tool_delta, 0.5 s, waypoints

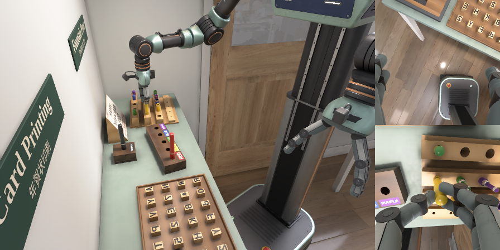R -180 502 932, -3 100 8, -30 -8 95, 3, tips 0 -10 144, 12 10 145, -12 10 146. L 280 356 373, -30 93 -22, -60 0 80, 126, tips 0 75 145, 12 -74 147, -12 -74 147. Base. Camera 625, 0 56 83, 100 0 0

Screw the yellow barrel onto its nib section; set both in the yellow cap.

R503503502499490625497t500517492i500486494m500486493 L500501500 B500500500
